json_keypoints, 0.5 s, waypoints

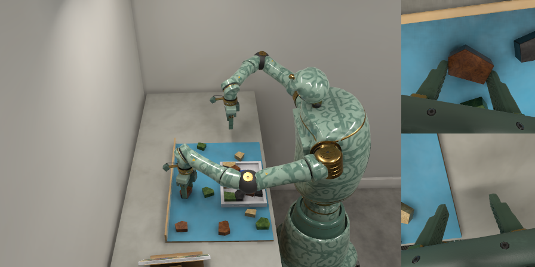R 447 -252 105, 0 0 -100, 8 -100 0, 61. L 649 145 36, 0 0 -100, -34 -94 0, 58. Base. Camera 518 1443 1379, 4 -78 -62, -100 -2 -4
{"right": {"points": [446.7, -251.8, 225.1, 443.6, -211.3, 105.1, 450.1, -292.3, 105.1]}, "left": {"points": [648.8, 144.8, 155.8, 635.6, 108.4, 35.7, 661.8, 182.0, 35.9]}, "base": [0.0, 0.0, 0.000]}

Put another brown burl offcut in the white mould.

{"right": {"points": [446.5, -251.7, 225.2, 443.4, -211.1, 105.3, 450.0, -292.2, 105.2]}, "left": {"points": [640.1, 144.7, 197.7, 631.0, 109.0, 77.6, 649.0, 180.9, 77.8]}, "base": [0.1, 0.0, 0.000]}
